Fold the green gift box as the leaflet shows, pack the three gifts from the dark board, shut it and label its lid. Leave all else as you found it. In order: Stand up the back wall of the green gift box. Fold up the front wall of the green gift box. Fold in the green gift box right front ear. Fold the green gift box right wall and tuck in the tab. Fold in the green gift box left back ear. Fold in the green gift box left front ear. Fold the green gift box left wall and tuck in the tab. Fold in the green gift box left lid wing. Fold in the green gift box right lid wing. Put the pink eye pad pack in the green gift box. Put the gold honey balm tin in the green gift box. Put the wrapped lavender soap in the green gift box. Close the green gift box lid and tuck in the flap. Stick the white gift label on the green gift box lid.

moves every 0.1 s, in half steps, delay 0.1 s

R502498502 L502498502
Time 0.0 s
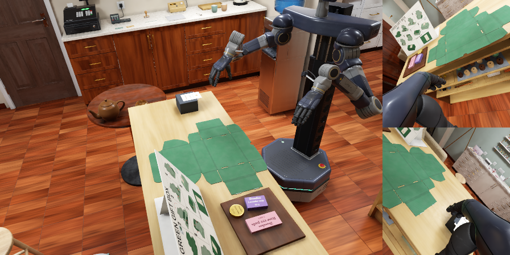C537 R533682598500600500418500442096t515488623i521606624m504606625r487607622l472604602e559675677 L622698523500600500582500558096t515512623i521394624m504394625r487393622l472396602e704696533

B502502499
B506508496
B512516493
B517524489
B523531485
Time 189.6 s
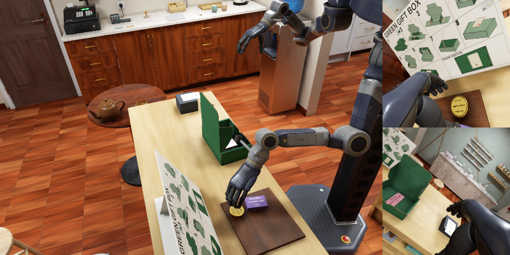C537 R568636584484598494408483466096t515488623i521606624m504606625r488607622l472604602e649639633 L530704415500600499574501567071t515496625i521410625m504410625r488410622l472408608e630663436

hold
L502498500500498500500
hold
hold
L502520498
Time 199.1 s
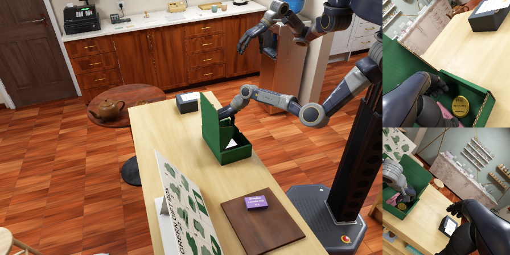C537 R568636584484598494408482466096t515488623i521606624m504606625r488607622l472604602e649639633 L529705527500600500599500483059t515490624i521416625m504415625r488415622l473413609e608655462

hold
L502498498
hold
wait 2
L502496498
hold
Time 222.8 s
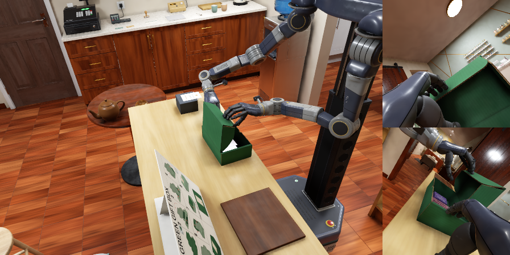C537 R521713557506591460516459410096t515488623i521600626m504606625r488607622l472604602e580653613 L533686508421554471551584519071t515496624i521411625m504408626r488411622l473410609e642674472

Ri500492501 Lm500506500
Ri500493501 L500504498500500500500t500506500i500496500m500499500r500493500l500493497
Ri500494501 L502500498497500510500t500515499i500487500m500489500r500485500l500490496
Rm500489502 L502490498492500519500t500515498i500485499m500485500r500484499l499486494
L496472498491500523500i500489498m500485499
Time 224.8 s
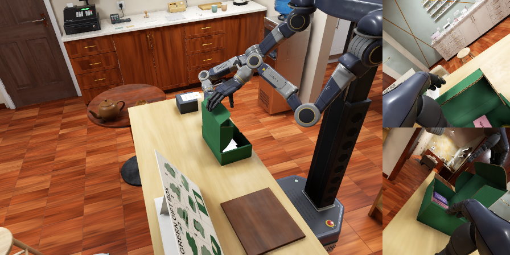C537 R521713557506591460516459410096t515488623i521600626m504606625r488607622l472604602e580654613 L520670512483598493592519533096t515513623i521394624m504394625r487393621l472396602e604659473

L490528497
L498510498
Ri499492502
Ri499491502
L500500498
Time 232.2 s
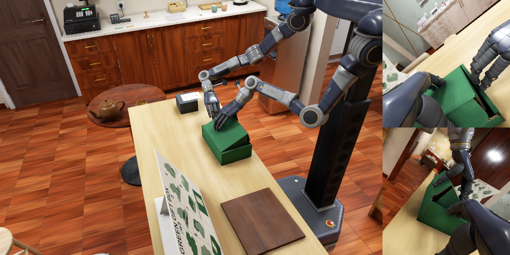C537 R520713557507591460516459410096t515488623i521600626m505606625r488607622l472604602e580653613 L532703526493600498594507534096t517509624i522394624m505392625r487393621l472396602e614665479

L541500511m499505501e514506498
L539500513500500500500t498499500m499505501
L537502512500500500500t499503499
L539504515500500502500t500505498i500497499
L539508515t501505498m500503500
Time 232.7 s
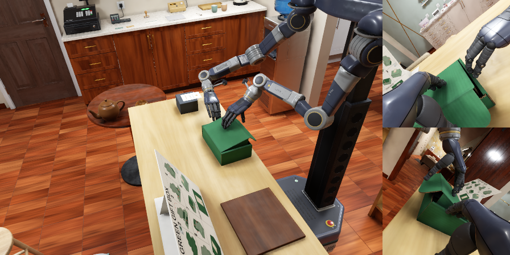C537 R521713557507591460516459410096t515488623i521600626m504606625r488607622l472604602e580653613 L542703529491599497593510534096t514509624i521398625m504395626r487393621l472396602e620668478

Rm500490502 L535512512500500500500t501503499i500495498
L527516509i500497499m500502500
L521518506
L514516504
Lm501502500
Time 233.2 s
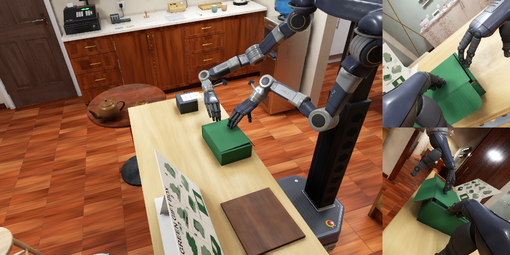C537 R521713557506591460516459410096t515488623i521600626m504606625r488607622l472604602e580653613 L548707531490599496593511534096t515512623i521394624m504394625r487393621l472396602e624670478

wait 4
Lm501503501
Ri499491502
hold
hold
hold
Ri500492502 Lm500503501
Ri500492501
Ri500493501
Lm501503501
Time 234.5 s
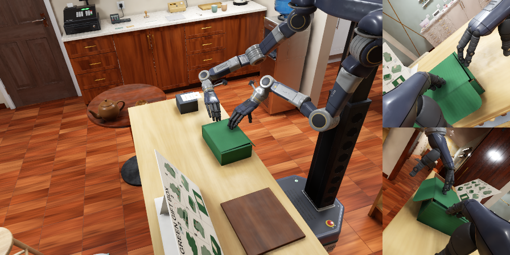C537 R521713557506591460516459410096t515488623i521600626m504606625r488607622l472604602e580653613 L548707531490599496593511534096t515512623i521394624m504394625r487393621l472396602e625670479

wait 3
Ri500492502
hold
Ri500491502
Rm501490502
hold
hold
Ri500492502 Lm501502501
hold
hold
Ri500493501
Ri499494501
Ri499495501
hold
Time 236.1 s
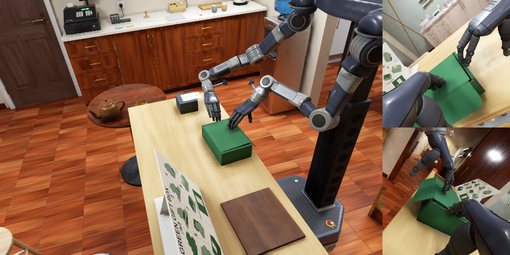C537 R521713557506591460516459410096t515488623i521600626m504607625r488607622l472604602e580653613 L548707531490599496593511534096t515512623i521394624m504394625r487393621l472396602e625670479

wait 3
Lm500502500
Ri500495501
hold
hold
Ri499496501
hold
Ri499495501m500490501
hold
hold
Rm500489502
Lm501502500
hold
Ri500494501m501488502
Lm501503501
L500500498t500488502i500506502m500508501r500506500l500504502
Ri500493502 L498494496t500482501i500512501m500514500r500512500l501509505
Ri500492502 L494488495t500484501i500512501m500513500r500512500
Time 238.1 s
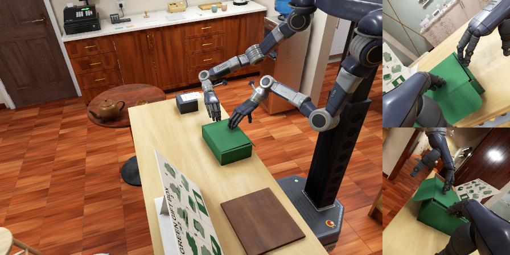C537 R521714557506591460516459410096t515488623i521601625m504607625r488607622l472604602e580653613 L548707531490599496593510534087t515502624i521400626m504399625r487399622l472399604e625670478

L493482493502500496500t500495500i500510499m500512500r500512500
Ri500491502m500488502 L491478493503500494500t499498500i500503499m500506500r500505500l500508503
L489476493503500492500i500505500m500505500r500505500l500504502
Rm500488502 L489472493503500490500t500494500i500502500m500500501l500504502
L487470490503500490500t501488500i500505501m500501500
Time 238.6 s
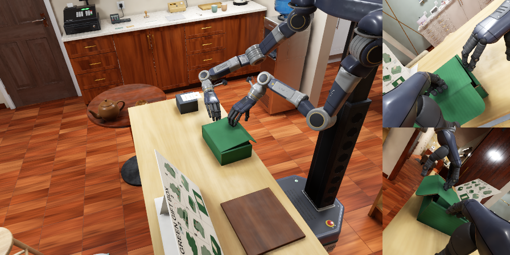C537 R521713557506591460516459410096t515488623i521600626m504607625r488607622l472604602e580653613 L546701529496600498594504535068t515494624i521411625m504411625r488411622l473408608e620668479

L483470490503500490500t501500500i500501500m500502500
Rm500488502 L481468488505500489500t500504500m500503500
L481470488505500489500
L481472488505500489500
L481476488503500488500
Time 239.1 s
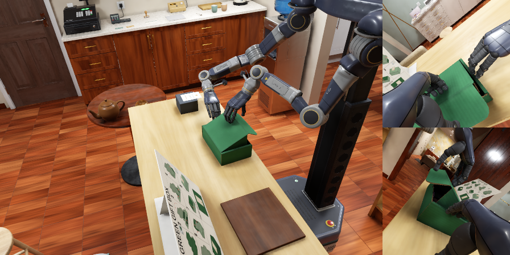C537 R521713557506591460516459410096t515488623i521600626m504606625r488607622l472604602e580653613 L541693527506600502594493534066t515494624i521412625m504413625r488412622l473411609e613665479

L483480490503500490500
L487484490503500492500
L491488493503500494500
L494492495
hold
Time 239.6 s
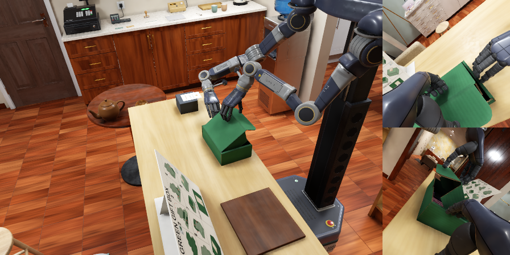C537 R521713557506591460516459410096t515488623i521600626m504606625r488607622l472604602e580653613 L538689525513599505593486534066t515494624i521412625m504413625r488412622l473411609e608662479

Ri500492501
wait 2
Ri500491502 L504502500497500506500
Ri500490503 L508502503494500513500
L512504503494500521500
Ri500492502 L512504503491502525500e527516489
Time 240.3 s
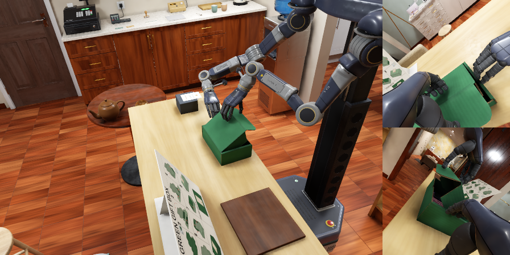C537 R521713557506591460516459410096t515488623i521599626m504606625r488607622l472604602e580653613 L539689526504600501594496534066t515494624i521412625m504413625r488412622l473411609e611664479

Ri500493501 L510506501489500527500
Ri500496500 L506508501491500527500
Ri500498500 L500514498491500527500
Ri500500499 L494518495489500527500
Ri500502499m500490502 L489520495492500519500t500499500
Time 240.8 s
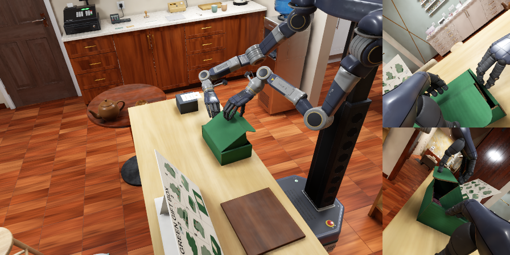C537 R521713557506591460516459410096t515488623i520597627m504606625r488607622l472604602e580653613 L538692526478597492591523533067t515495624i521412625m504413625r488412622l473411609e620668477

Ri501504499 L483522492497500512500t500498500
Ri501505498 L479522490500500504500t500497500
Ri501506498 L479522490500500498500t500496500
Ri501506498m501488502 L483518492503500494500t500495500
Ri501508497 L489516495503500492500t500494501
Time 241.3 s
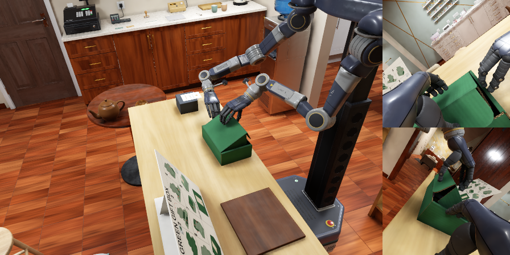C537 R521714557506591460516460410096t515488623i521599626m504608625r488607622l472604602e580653613 L534697524475596491591526533070t515497624i521412625m504413625r488412622l473411609e620668476

Ri501508497m500487502 Lt501493501
Ri501509497m500486502 L498502496t501492501
Ri501509497 L500500496502500500500t501491500
Ri501509497m500485503
Lt501492500
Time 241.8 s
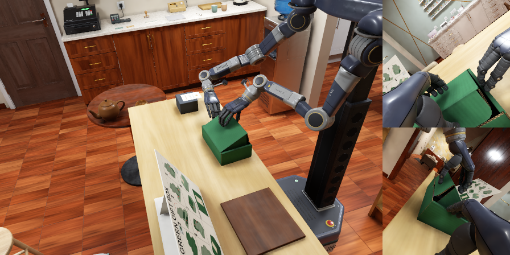C537 R521714557506592460516460410096t515488623i522609623m504608625r488607622l472604602e580653613 L533699524479597492592523533067t515495624i521412625m504413625r488412622l473411609e619668476

Ri499499501m500485503 L494498495t501493500
Ri499497501 L491498495
Rm500484502 L489498495
Ri500498501 L491498495
L493498495
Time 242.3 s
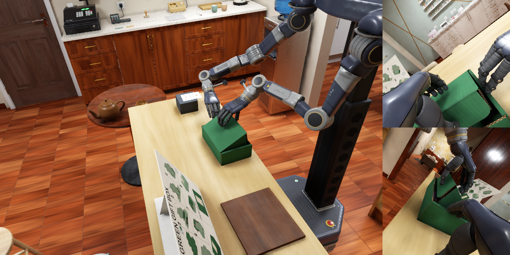C537 R521714557506591460516460410096t515488623i521607624m504607625r488607622l472604602e580653613 L532698523479597492592523533066t514494624i521412625m504413625r488412622l473411609e618667476

L496498496t502493501
Rm501484502
hold
hold
L500504498500500498500t501492500
Rm500484503 L504508500501500494500
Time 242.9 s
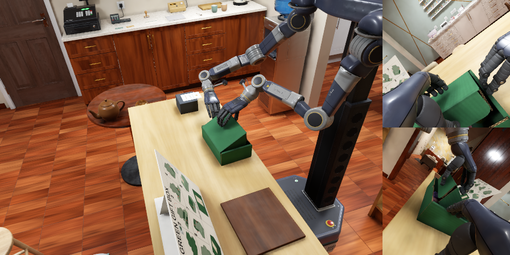C537 R521714557506591460516460410096t515488623i521606624m504607625r488607622l472604602e580653613 L531698523479598493592522533066t515494625i521412625m504413625r488412622l473411609e618667476

L506512503503498494500
L508516503
L510518501500500500500t502495500
Rm500483502 L510518501t502495500
L508518501t502495500m500501500
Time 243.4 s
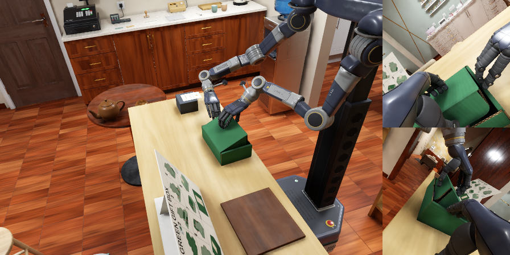C537 R521714557506591460516460410096t515488623i521606624m504607625r488607622l472604602e580653613 L534702524481598493592520533066t516493625i521412625m504411625r488412622l473411609e619668477

L506516501
L502512500t500495499
Li501501500
Lm500503501
Rm501483502 Lt500494500i500501500
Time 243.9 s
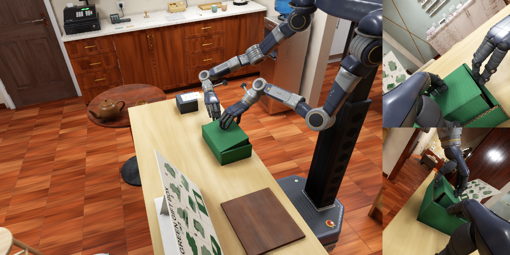C537 R521714557506591460516459410096t515488623i521606624m504607625r488607622l472604602e580653613 L534704524481598493592520533067t516494624i521412625m504411625r488412622l473411609e620668477

L502502498m500503501
L508502501
L516504502t499494500
L524504505502500496500t499495501m500504500
L527506507t499497501m500505500
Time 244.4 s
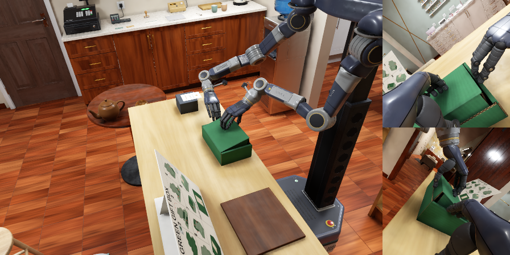C537 R520714557506591460516459410096t515488623i521606624m505607625r488607622l472604602e580653613 L537704525482598493592520534062t515489624i521413625m504412626r488412622l473411609e622669477

L525510509502500496500t500503500
R504516500 L525516509503500494500t500505500
Rm500482503 L519518506501500494500m500502499
L512520503500500496500
L506518501
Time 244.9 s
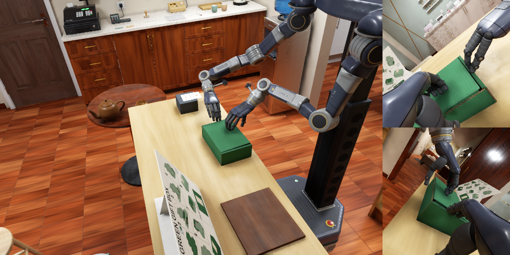C537 R521713557506591460516459410096t515488623i521606624m504607625r488607622l472604602e580653613 L542708527485599494593516534065t515493625i521413625m504414625r488412622l473411609e624670477

L504514500m500501500
Rm500482502
Lm500500501
Lm500500501
hold
Lm500500501
hold
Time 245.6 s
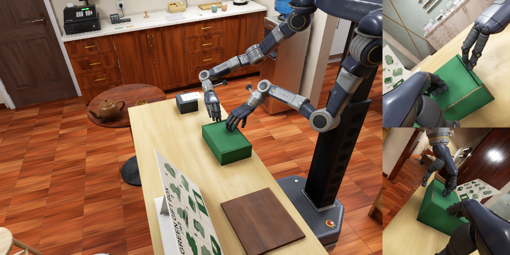C537 R521713557506591460516459410096t515488623i521606624m504606625r488607622l472604602e580653613 L542709527485599494593517534065t515493625i521413625m504414625r488412622l473411609e625670478

Lm500499501
L502498498
R504514500 L502488498
R502502504 L500468498m501500501e489496495
R501486508 L498448498
R498468514m500484501 L500436498m500500499
R499450512m500504499 L502436500
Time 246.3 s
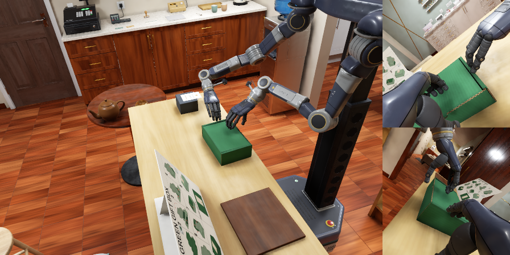C537 R520712558506592462516461409096t515488623i521606624m504594627r488607622l472604602e581653614 L542703527485599494593516534066t515493625i521413625m504413626r488412622l473411609e623669477

R501450512m500514499e501486522 L504460500
R501460508502502500500m500515499 L504486498
R502478502m500509499
hold
hold
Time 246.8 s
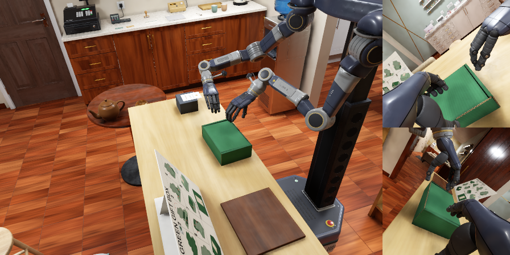C537 R520702561506593464515464408096t515488623i521606624m504606626r488607622l472604602e582651619 L542694527485599494593516534066t515493625i521413625m504413625r488412622l473411609e620668477

hold
hold
hold
L504498500
L506498501
hold
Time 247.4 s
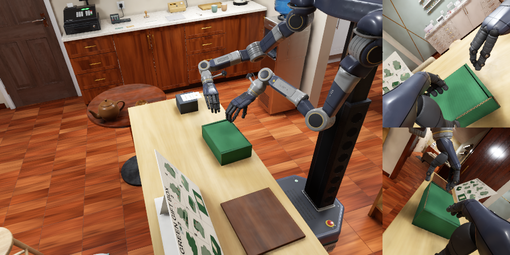C537 R520702561506593464515463408096t515488623i521606624m504606626r488607622l472604602e582651619 L542694527486599494593516534066t515493625i521413625m504413625r488412622l473411609e620668477

hold
R502498498 L502500498
hold
R496486504498506502500t500508501i500492501m500492499r500491500l500494503 L497490488500502500500t500493499i500509500m500508500r500508500l499506500
R484468512496520504500t500511501i500488501m500488499r500488500l500491505 L491474471500508498500t500490499i500513500m500512500r500512500l499510500
R471446525491536505500t499513501i500487501m500489500r500488500 L483456454500514496500t500489500i500512500m500512500r500512500l500509499
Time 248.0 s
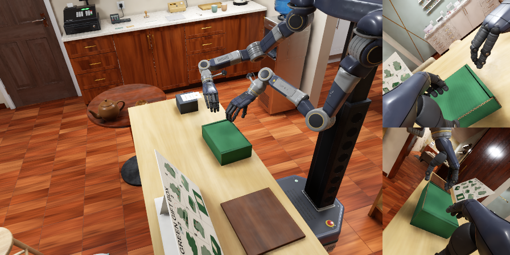C537 R517699562503593462509462408088t516495624i521598626m504599625r488599622l472599605e584652620 L541692525486599495594515531053t515488624i521420625m504419625r488419622l473418610e621669476

R462426534487550507500t499512500i500489500m500487500r500488500l500494503 L475440439501520494500t500489500i500510500m500511500r500511500l500509499
R453410539485562506500t500512500i500489500m500487500r500488500l500492503e558516525 L469426424501524494500t500491500i500505500m500504500r500505500l500504500
R447400542483570508500t500512500i500490500m500488500r500488500l500491502e560518519 L464418411501528494500t500498500i500504500m500504500r500505500l500505500
R443396544483574510500t500512500i500489500m500488500r500488500l500490501e556520506 L461412405501530492500t500498500r500502500l500503500
R441396543483576510500t500511500i500488500m500488500r500488500l500488500e546520499 L459408403501530492500m500501500
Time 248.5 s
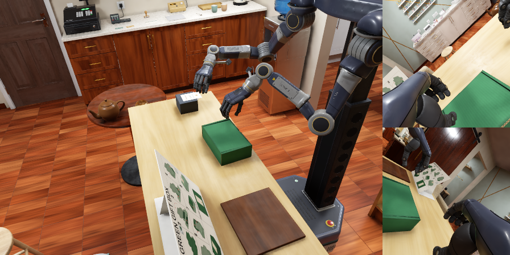C537 R504678572475587457466451420055t515512625i521582626m504582625r488582622l473587609e597656625 L533675507491600497599509512033t515478624i521430625m504429625r488429622l473426609e618666469

R443398542483574510500t500509500i500488500m500488500r500488500l500489500 L459408403501530492500t501491498i500505499m500502499
R447406538485566508500t500509500i500494500m500495500r500495500l500488500 L461410405501530492500t500498500i500501500m500500501e443440439
R456418531487556509500t500502500i500495500m500495500r500495500l500495500 L464414411501530494500t500492498i500504499m500502500e448434442
R467434522491544507500t500503500l500496500 L469422420501526494500t499503501i500497501m500500501
R480458514493528505500t500503499i500496499m500499500 L475436435501522494500
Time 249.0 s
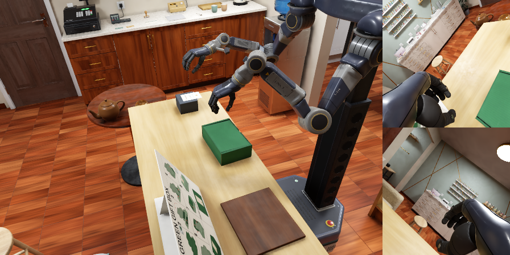C537 R489652583446578470433438460030t515523625i521569626m504569625r488569622l473572609e603658625 L522651482498600499599502484024t515471623i521434625m504431625r488430622l473428609e603652454

R491480505t501515496i500491498m500497499 L480450447500516496500
Rt500503500i500498500m500499500 L488466466500510498500
Rt501509498i500496499m500497499 L496484485
Rt500494502i500505501m500501501
Rt500495501
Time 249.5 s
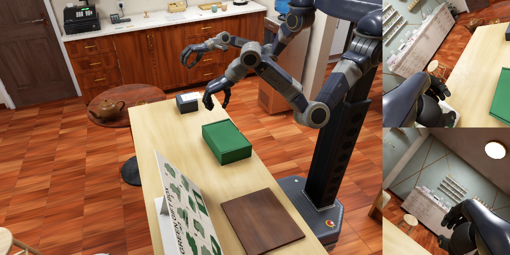C537 R486648585442577473431436467016t516533623i521563625m504566625r488568622l473570609e602658624 L517641472501600500596499473030t515475624i521431626m504431626r488430622l473428609e597641448

hold
B496500495
B486499481
B474498464
B466497452
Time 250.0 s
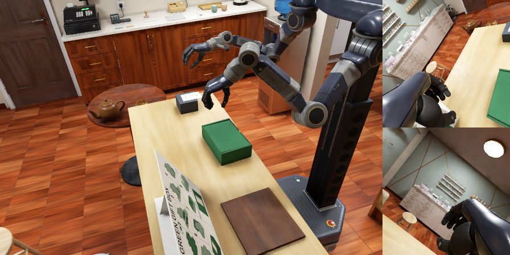C537 R491649591441577476429437469025t515527624i521567625m504567626r488568622l473570609e607659626 L517642478501600500595499470030t515475624i521431626m504431626r488430622l473428609e597641451

B465497452
B472498462
B485499479
hold
L482510484502500498500
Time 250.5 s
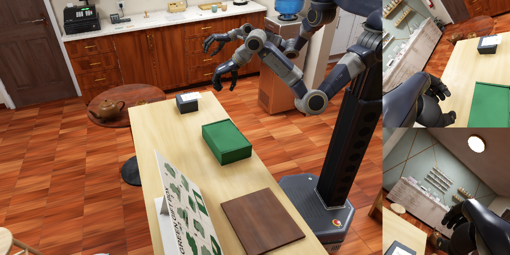C537 R516648618438576483426435480025t515527624i521567625m504567626r488568622l473570609e634658637 L527640502500600499590500457030t515475624i521431626m504431626r488430622l473428609e599641465

L489506493
hold
hold
hold
hold
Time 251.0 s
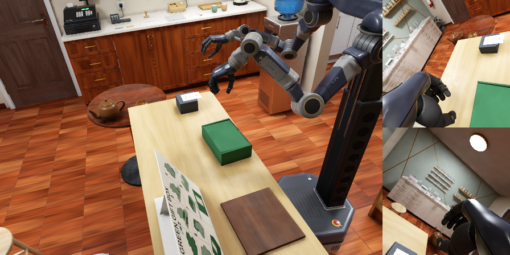C537 R514648618438577483426436479025t515527624i521567625m504567626r488568622l473570609e634659637 L525641501500600500590500457030t515475624i521431626m504431626r488430622l473428609e599641464

hold
hold
hold
R506502501 L506502499
R508510501e498514500 L508510501e500514500
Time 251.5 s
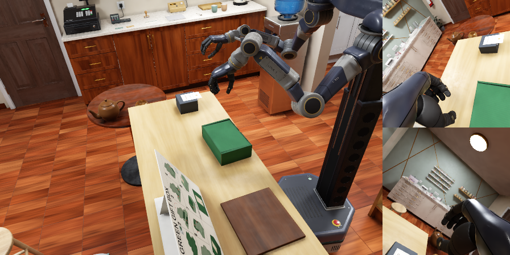C537 R513649617438577483426436479025t515527624i521567625m504567626r488568622l473570609e634658637 L524641501501600500590499457030t515475624i521431626m504431626r488430622l473428609e599641464

R506524499e496528502 L506526501e498528500
R502538498e496538502 L502538498e498538502
R500548498e498542498 L498548498e502544502
R500552498e500544496 L500552498e504546500
R502544498e498542498 L502546498e502544500
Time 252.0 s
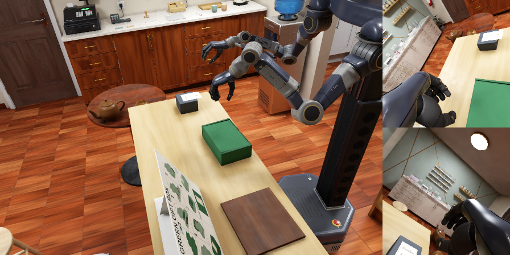C537 R513659617438577483426436479025t515527624i521567625m504567626r488568622l473570609e635667637 L525651501501600500590499457030t515475624i521431626m504431626r488430622l473428609e600650465

R504538498e498540502 L504538498e500540500
R504538498e498540502 L504536500e498540500
R502538500e496540502 L504538498e498540500
R502538500e496540502 L502540498e498540500
R502540498e498540502 L502542498e500542500
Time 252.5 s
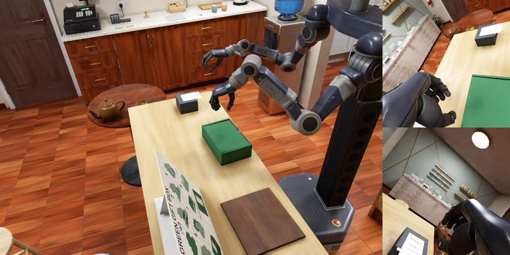C537 R514670617438577483426436479025t515527624i521567625m504567626r488568622l473570609e635678636 L525663501500600500590499457030t515475624i521431626m504431626r488430622l473428609e600661464

R502540498e498540502 L502538498e498540502
R502540498e498540500 L502540498e498540502
R502538500e498540500 L502540500e500540500
R502536500e496538502 L504538498e498538500
R502532498e496536504 L502530498e496536500
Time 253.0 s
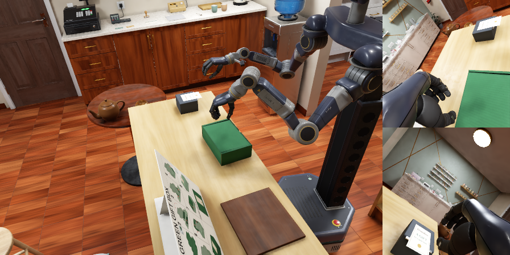C537 R513683617438577483426436479025t515527624i521567625m504567626r488568622l473570609e635692636 L525675501501600500590499457030t515475624i521431626m504431626r488430622l473428609e600675464

R504522498e493530505 L502522498e494528499
R504508498
hold
hold
R502500498
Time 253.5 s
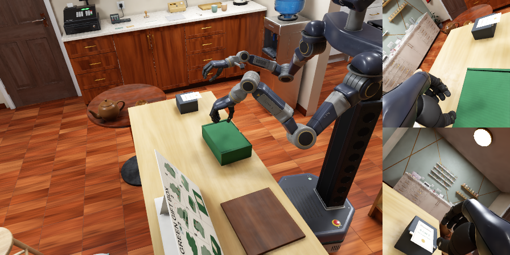C537 R514686617438577483426436479025t515527624i521567625m504567626r488568622l473570609e634696637 L525678501500600500590500457030t515475624i521431626m504431626r488430622l473428609e599678464

hold
hold
R506498499 L506500499
R512498499 L510500499
L510498497
L506498499
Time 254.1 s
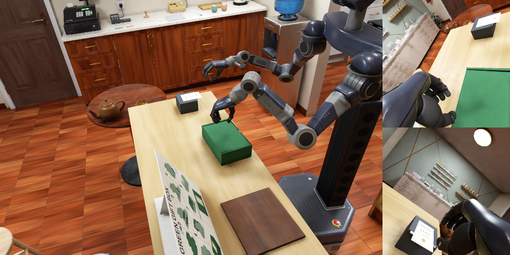C537 R514686617438577483426436479025t515527624i521567625m504567626r488568622l473570609e635696637 L526678501500600500590499457030t515475624i521431626m504431626r488430622l473428609e600679464

R502498498498498500500
hold
R502498500
R502502500500500502500
R502520498499500510500
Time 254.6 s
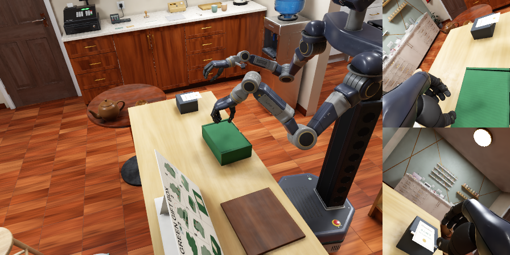C537 R515686617439577482426436479025t515527624i521567625m504567626r488568622l473570609e635696637 L526678501501600500590499457030t515475624i521431626m504431626r488430622l473428609e600679464

R502542498496500520500
R500558498493500525500
R498564498491500527500
R492566497491500527500
R483568494493500529500e483530422
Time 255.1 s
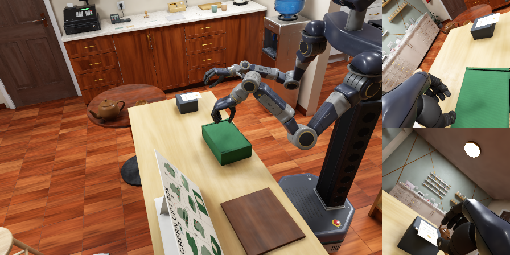C537 R513699617425562478440421483026t515527624i521567625m504567626r488568622l473570609e641706621 L526678501500600500590499457030t515475624i521431626m504431626r488430622l473428609e600679464

R475564491493502529500e469520434 L502500498
R467542488496502520500e463506472
R461514489
R463500490
R467498490
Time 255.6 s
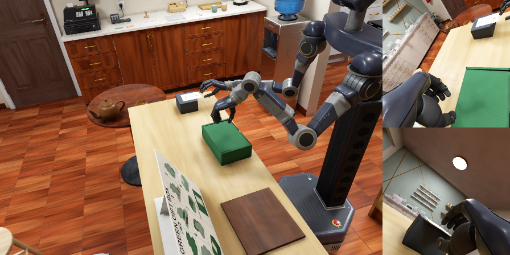C537 R505710615415547476454412487026t515526624i521567625m504567626r488568622l473570609e634708613 L526678501500600500590499457030t515475624i521431626m504431626r488430622l473428609e600679464

R475498489
R483498492
R493498495
R500496500500500502500
hold
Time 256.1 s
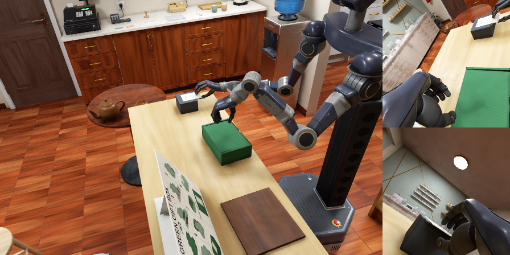C537 R498710613415547476454412487026t515526624i521567625m504567626r488568622l473570609e628706615 L526678501500600500590499457030t515475624i521431626m504431626r488430622l473428609e600679464

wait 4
R502498500
hold
hold
hold
Rt500505500i500495500m500494500r500495500l500495500
hold
Ri500494500m500494500r500495500l500495500
